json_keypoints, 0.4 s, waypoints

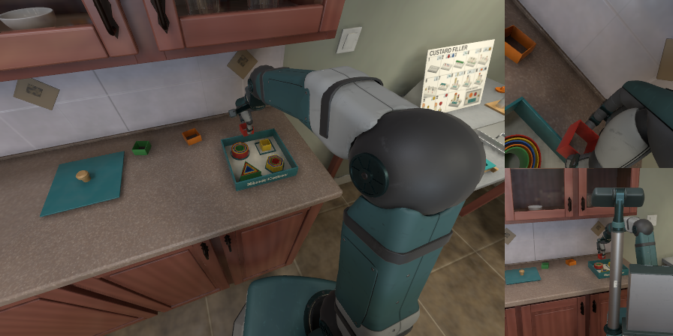R 569 262 989, 3 -4 -100, 87 49 1, 22, tips 15 21 125, 15 71 126, 6 43 72. Base. Head 6 50. Camera 17 181 1426, 64 7 -76, 11 -99 0
{"arm": {"points": [565.5, 266.3, 1109.3, 551.2, 251.6, 989.2, 587.6, 272.2, 989.6], "thumb": [14.7, 20.6, 124.7], "index": [14.8, 71.1, 126.0], "middle": [6.3, 43.5, 71.8]}, "base": [0.0, 0.0, 0.000], "head": [0.106, 0.867]}

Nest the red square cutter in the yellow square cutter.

{"arm": {"points": [541.3, 200.6, 1107.4, 526.5, 186.9, 987.5, 561.3, 202.8, 987.5], "thumb": [14.9, 22.7, 124.4], "index": [14.9, 68.8, 125.6], "middle": [6.2, 43.5, 72.2]}, "base": [0.4, 0.0, 0.000]}
